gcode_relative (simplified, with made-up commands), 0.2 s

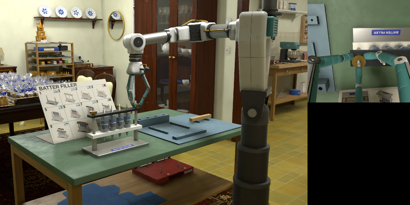R 564 -86 189, 0 1 -100, 81 58 0, 25, tips 0 -18 199, 16 9 199, -17 10 199. Base. Camera -200 1322 507, 42 -89 -19, -90 -43 0

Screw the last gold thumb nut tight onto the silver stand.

G91 G1 X0.2 Y-1.0 Z0.4 A0.0 B0.0 C-20.4 S10.4
M100 (thumb) 0.0 -1.5 1.0
